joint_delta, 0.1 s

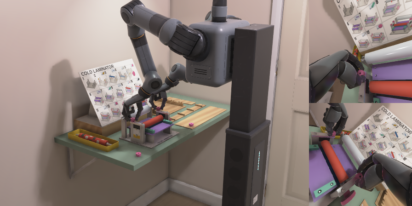R joints 82 66 -131 123 -8 -35 113, 445 -121 122, 0 1 -100, 89 46 0, 16, tips 16 29 124, 25 63 124, 6 61 124, -14 43 57. L joints 113 18 -135 107 -116 53 -29, 447 85 121, 0 0 -100, -89 -46 0, 15, tips 17 -31 122, 25 -62 124, 6 -64 124, -14 -43 56. Torso joints 759. Base. Camera -742 1517 799, 57 -76 -31, -80 -59 0

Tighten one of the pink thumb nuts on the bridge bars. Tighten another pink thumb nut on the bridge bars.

R483493516519534432512485t504521493i499492498m500494498r500500500 L510500491523453484501485t501474489i499513495m500514493r500500500 B500500501
